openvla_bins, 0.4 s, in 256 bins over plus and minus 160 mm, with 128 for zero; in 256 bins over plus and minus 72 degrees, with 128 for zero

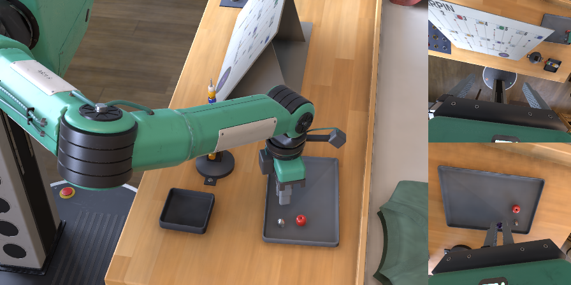R 130 97 1339, 4 72 70, 18 68 -71, 12. L -6 -390 1380, 3 72 70, -16 69 -70, 110. Camera 1901, -3 -72 -70

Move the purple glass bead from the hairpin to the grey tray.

129 137 137 128 128 128 20 128 128 128 128 128 128 255
